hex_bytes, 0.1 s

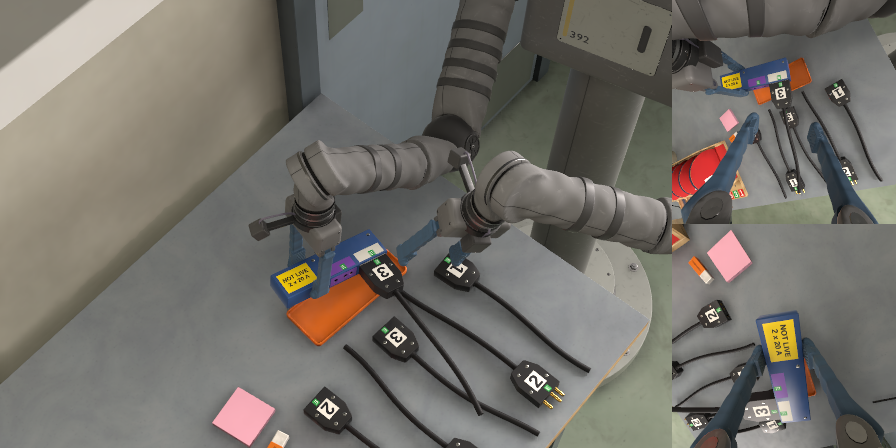R -90 1617 883, -10 98 -15, -55 7 83, 55. L 108 1506 856, -40 91 10, 91 38 18, 78. Camera 1747, -2 85 52, 100 3 0

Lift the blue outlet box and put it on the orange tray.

7A37CC87C7DF77D769A0C8008008008008008005FE
